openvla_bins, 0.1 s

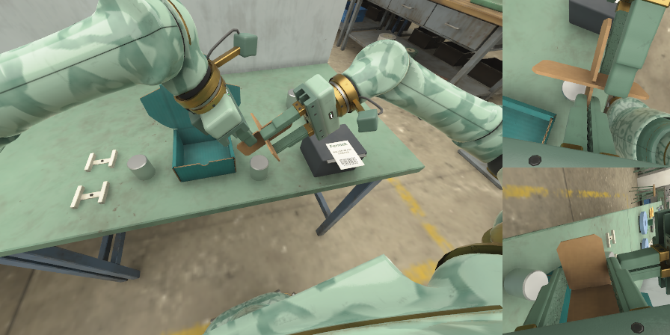R 43 -52 360, -82 52 24, -47 -38 -80, 45. L -5 -58 363, 47 37 80, 34 76 -55, 2. Base. Head -20 54. Camera 421, 0 -59 -81

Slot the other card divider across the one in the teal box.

128 128 128 128 128 128 91 128 128 128 128 128 128 0 128 139 121 128 128
